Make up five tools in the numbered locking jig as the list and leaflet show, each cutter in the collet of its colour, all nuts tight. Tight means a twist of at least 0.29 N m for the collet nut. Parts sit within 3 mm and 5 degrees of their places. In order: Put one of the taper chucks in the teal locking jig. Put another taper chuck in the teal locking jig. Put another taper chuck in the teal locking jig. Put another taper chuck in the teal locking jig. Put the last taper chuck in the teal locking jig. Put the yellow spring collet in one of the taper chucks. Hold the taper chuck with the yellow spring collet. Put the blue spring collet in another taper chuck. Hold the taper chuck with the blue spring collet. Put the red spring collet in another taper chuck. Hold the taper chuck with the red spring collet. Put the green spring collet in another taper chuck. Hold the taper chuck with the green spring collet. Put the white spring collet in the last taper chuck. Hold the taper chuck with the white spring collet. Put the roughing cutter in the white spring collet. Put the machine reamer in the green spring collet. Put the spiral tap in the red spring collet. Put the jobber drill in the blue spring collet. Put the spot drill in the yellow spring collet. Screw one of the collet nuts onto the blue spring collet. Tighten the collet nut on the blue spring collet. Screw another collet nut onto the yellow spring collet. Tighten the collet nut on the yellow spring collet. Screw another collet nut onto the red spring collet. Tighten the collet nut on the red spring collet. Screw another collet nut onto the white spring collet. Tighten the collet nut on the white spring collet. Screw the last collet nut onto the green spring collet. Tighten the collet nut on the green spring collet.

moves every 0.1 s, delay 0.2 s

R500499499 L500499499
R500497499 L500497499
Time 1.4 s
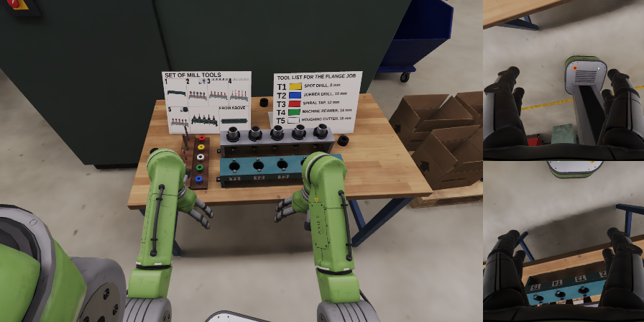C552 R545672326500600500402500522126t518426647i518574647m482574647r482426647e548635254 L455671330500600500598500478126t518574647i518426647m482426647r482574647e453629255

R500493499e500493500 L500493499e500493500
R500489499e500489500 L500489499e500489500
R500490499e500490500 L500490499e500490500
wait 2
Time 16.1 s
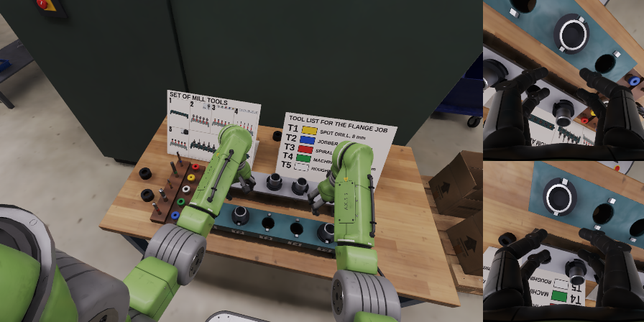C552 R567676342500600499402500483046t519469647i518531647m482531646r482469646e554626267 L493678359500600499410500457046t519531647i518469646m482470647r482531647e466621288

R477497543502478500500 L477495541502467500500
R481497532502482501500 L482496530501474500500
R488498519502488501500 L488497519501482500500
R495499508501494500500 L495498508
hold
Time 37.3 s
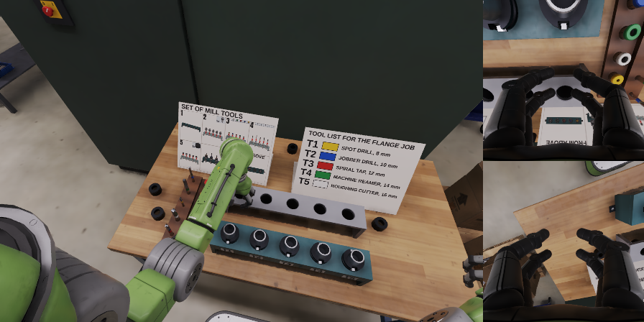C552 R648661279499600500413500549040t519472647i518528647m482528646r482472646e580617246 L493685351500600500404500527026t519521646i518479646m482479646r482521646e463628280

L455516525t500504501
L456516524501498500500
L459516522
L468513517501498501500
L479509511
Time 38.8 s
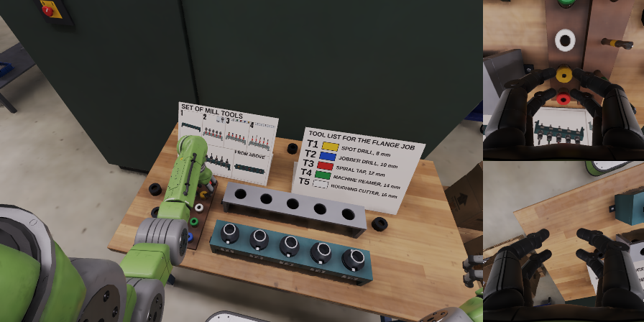C552 R648661279500600500413500549040t519472647i518528647m482528646r482472646e580617246 L460702371500600500402500522022t519520646i518482646m482481646r482519646e455629294

L500508499t500495500i500505500m500505500r500495500
Lm500505500
Lt500496500i500505500m500505500r500495500
Lt500496500i500505500m500505500r500495500
Lt500495500i500505500m500505500r500495500
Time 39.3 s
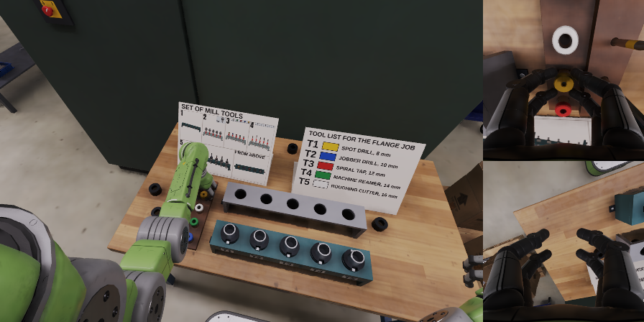C552 R648661279500600500413500549040t519472647i518528647m482528646r482472646e580617246 L460709371500600500402500522016t519516646i518484647m482484647r482516647e455630295

Lt499500500i500502500m500502500r500498500
Lt500498499i500505498m500504498r500496498
Lt500494497i500510495m500509496r500491496
L499498499r500491496
L500491498m500507497
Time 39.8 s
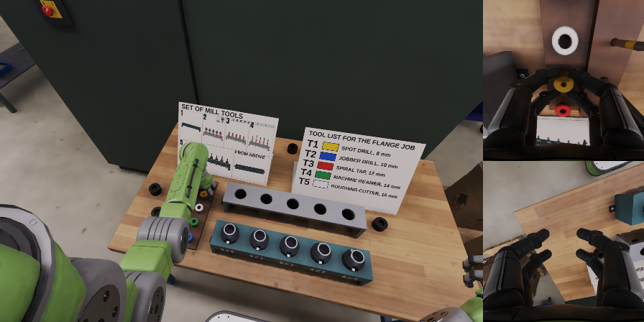C552 R648661279500600500413500549040t519472647i518528647m482528646r482472646e580617246 L460709371500600500402500522010t518514647i518488647m482488646r482512647e455630295

L501481496i500507497
L506470490
L511462483t500495498r500491496
L517460476t500494497i500509496m500508496r500490495
L521462470t500493497i500511496m500510496r500488495e505500476
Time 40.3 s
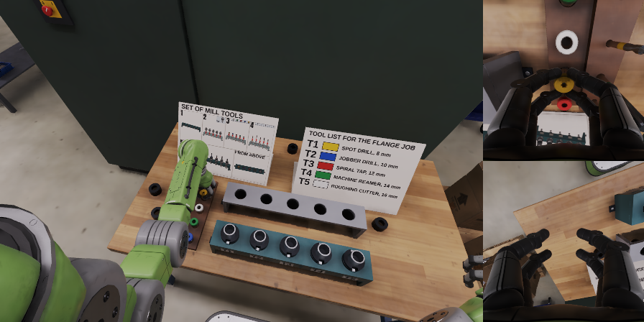C552 R648661278500600500413500549040t519472647i518528647m482528646r482472646e580617246 L461703369500600501402500522006t519512646i518490645m482490645r482511646e455630292

L524466466t499493497r500488495
L526469464i500511495m500510496
L527472462
L527474461
L525476460t500493497
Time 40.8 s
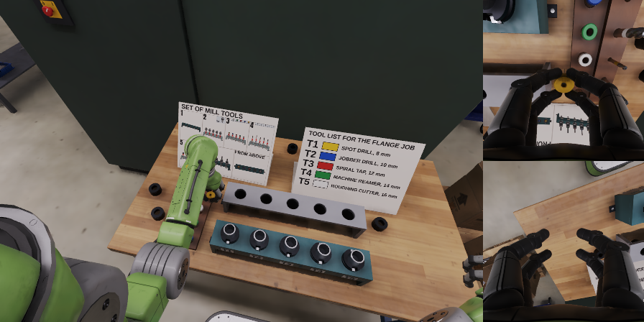C552 R648661279500600500413500549040t519472647i518528647m482528646r482472646e580617246 L472685355500600502402500522005t519511645i518490645m482491645r482510645e457630278

L524477458
L522479457
L519483459
L512489467
L507494476
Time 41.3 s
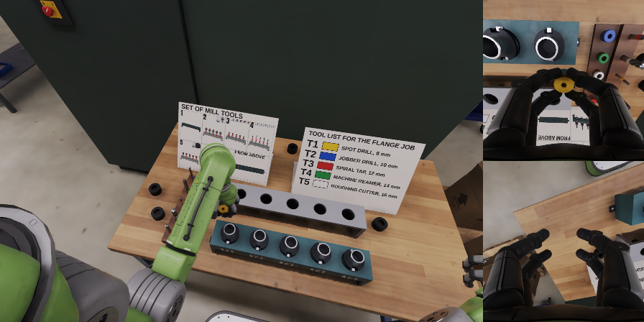C552 R648661279500600500413500549040t519472647i518528647m482528646r482472646e580617246 L485673334500600502402500522005t519511645i518490645m482491645r482510645e456626263

L502498487
hold
hold
hold
L499505498499499500500
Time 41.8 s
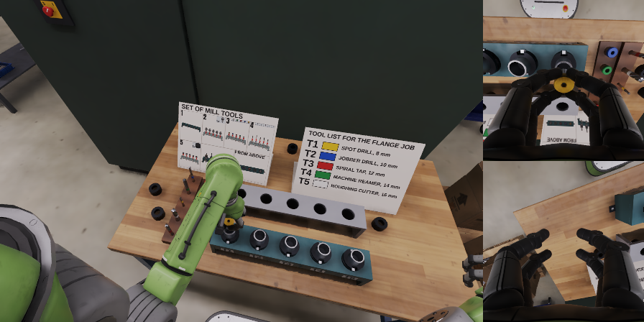C552 R648661279500600500413500549040t519472647i518528647m482528646r482472646e581617247 L489670324500600501402500522005t519511645i518490645m482491645r482510645e454624257

L499513498
L499520498
L499523499
L499520499
L499515499t499495498i500508497m500507497r500491496
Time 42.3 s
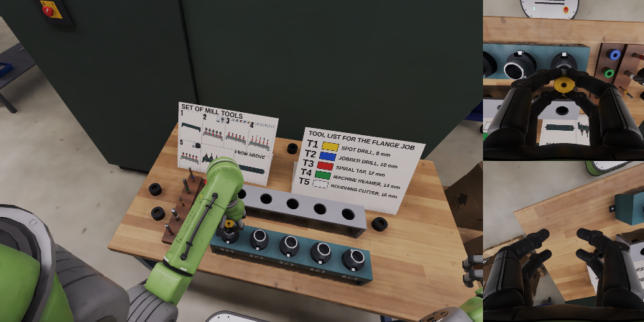C552 R648661279500600500413500549040t519472647i518528647m482528646r482472646e580617246 L489675324500600499402500521005t519511645i518490645m482491645r482510645e454626257

L499507499t500498499i500503499m500503499r500497499
Lt500501500i500499500m500499500r500501500
L499500499t500501500i500499500m500499500r500501500
Lt500502500i500498500m500498500r500502500
Lt500502500i500498500m500497500r500502500
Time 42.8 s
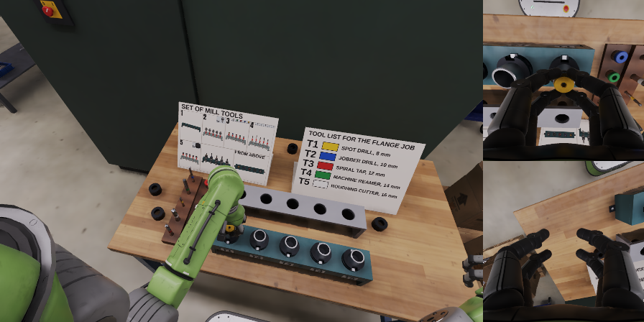C552 R648661279500600500413500549040t519472647i518528647m482528646r482472646e580617246 L489681324500600499402500521007t519512645i518489646m482490646r482511646e454628256

Lt500506500i500493500m500492500r500507500
Lt499509501i500490501m500489501r500510501
Lt499506501r500511501
Li500495501m500495501r500506501
L498500499r500502500
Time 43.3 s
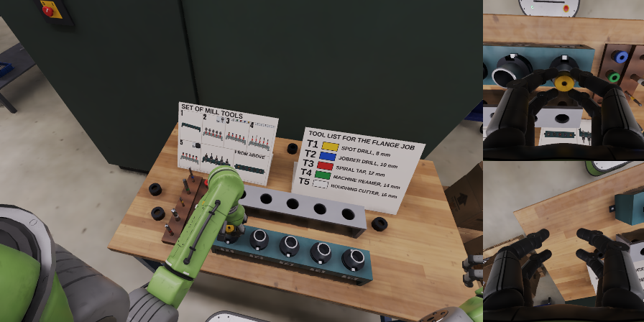C552 R648661279500600500413500549040t519472647i518528647m482528646r482472646e580617246 L489681324500600499402500521019t519518646i518483646m482483646r482517646e454628256

Lr500499500
hold
hold
L497491503t500501500
L495484508
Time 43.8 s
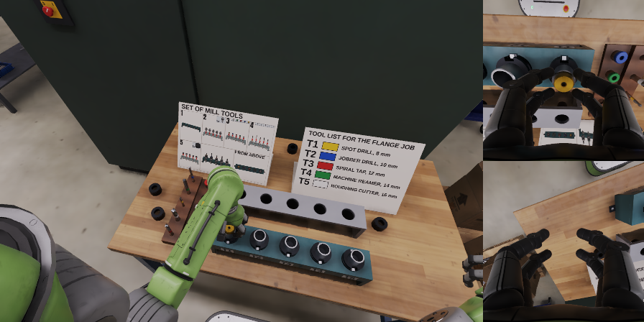C552 R648661279500600500413500549040t519472647i518528647m482528646r482472646e580617246 L489681324500600499402500521027t518521647i518478647m482478647r482522646e453628256

L490483520
L485488530
L479497531
Re500499500 L473507524e501508514
L465517510
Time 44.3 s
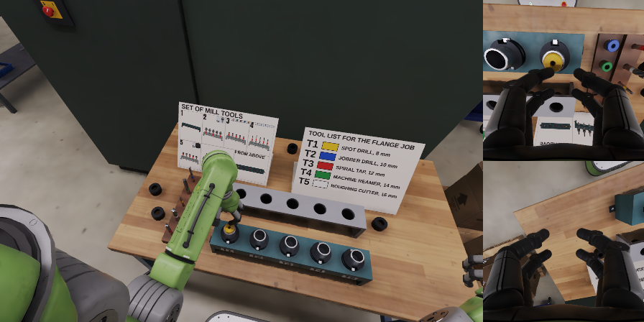C552 R648661279500600500413500549040t519472647i518528647m482528646r482472646e580617247 L484675333500600499402501521028t518522647i518478647m482478647r482522646e456626262

L458524498
L455528488
L455531482
L458530480
L462529480501501501500
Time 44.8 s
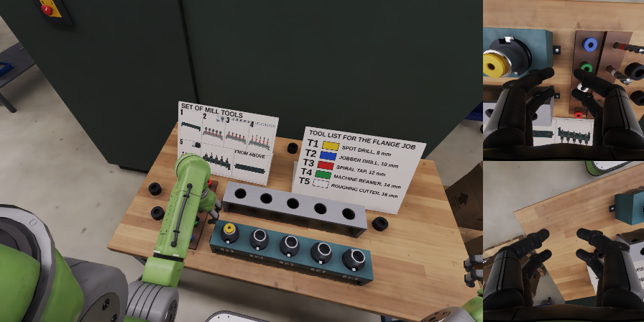C552 R648660279500600500413500549040t519472647i518528647m482528646r482472646e580616246 L466685335501600499402501521028t518522647i518478647m482478647r482522646e454630261

L471522484
L480515488
L489507494
hold
R499499499
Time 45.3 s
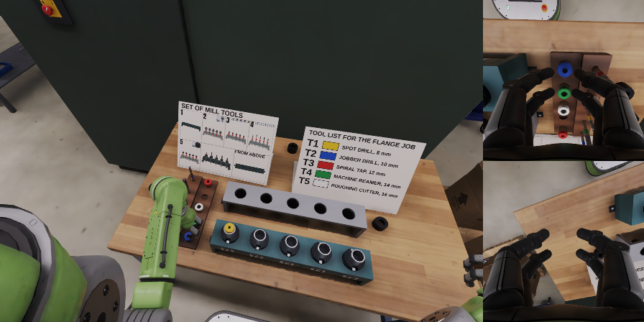C552 R648660279500600500413500549040t519472647i518528647m482528646r482472646e581616247 L451697328500600500402500522028t518522647i518478647m482478647r482522646e452635251

hold
hold
hold
L500506499t500499500i500502500m500502500r500499500e500495500
Re500497500 L500513499t500495499i500508498m500507498r500494499e500498500
L499520498t500499500i500502500m500502500r500499500
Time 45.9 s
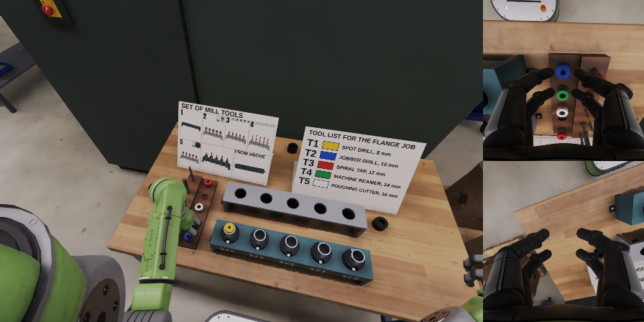C552 R648660279500600500413500549040t519472647i518528647m482528646r482472646e580616247 L450697328500600500402500522028t518522647i518478647m482478647r482522646e452635250

L499524498t500495499i500507498m500506498r500494498
L499521499t500501501i500497501m500498501r500502501
L499516499t500499501i500501501m500501501r500499501
L500508500t500496500i500503501m500502501r500498501
Lt500495500m500504500r500496500
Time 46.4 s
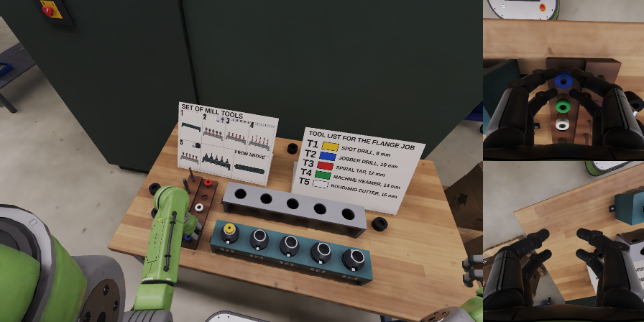C552 R648661279500600500413500549040t519472647i518528647m482528646r482472646e580616246 L450708327500600499402500522018t518518646i518484646m482483645r482517645e452637251

Lt500495500i500506500m500505500r500495500
Lt500495500i500505500m500505500r500496500
Lt500501500m500504500r500496500
Lt500498499i500503499m500501499r500498499
Lt500495498i500507497m500505498r500494498
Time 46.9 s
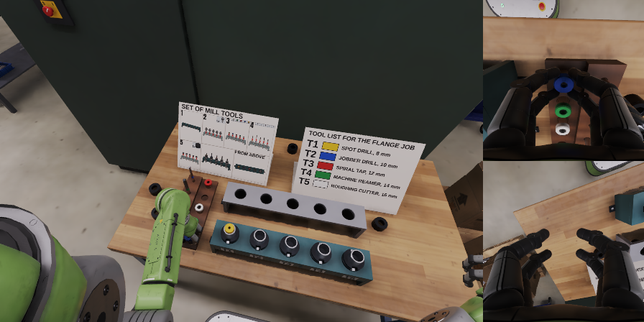C552 R648661279500600500413500549040t519472647i518528647m482528646r482472646e580616246 L450710327500600500402500522010t518514647i518488647m482487647r482514646e452638251

Lt500491497i500510495m500509496r500490496
L499498499
L500490500i500509496
L502480502
L510468508
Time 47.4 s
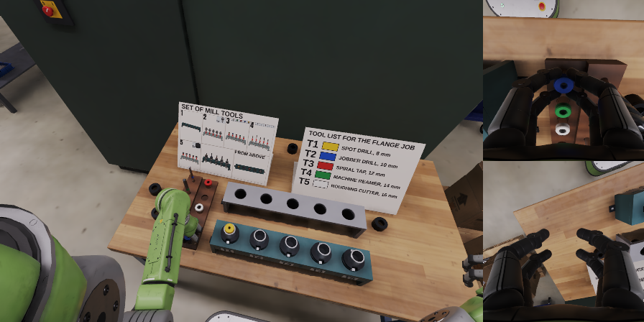C552 R648661279500600500413500549040t519472647i518528647m482528646r482472646e580616246 L450710327500600500402500522005t518511646i518490646m482489646r482511646e452638251

L519461514500500499500i500509496m500509496r500491496
L529461521t500493497i500511495m500510496r500489495
L535466526t500492496i500512494m500511495r500488494
L540470526i500513494m500512495
L544472521r500488495
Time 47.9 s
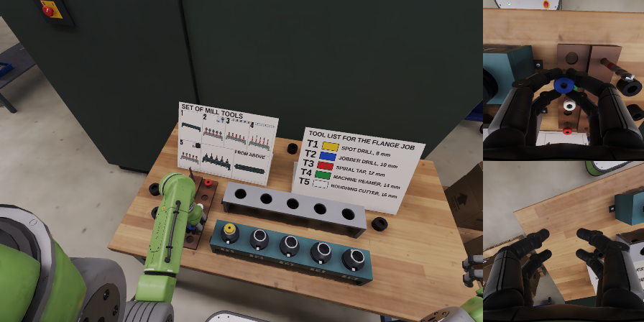C552 R648661279500600500413500549040t519472647i518528647m482528646r482472646e580616247 L458695333500600500402500522004t519511646i518491646m482490645r482511646e452634256

L547474510
L548475498
L547478485
L546480476
L544482470
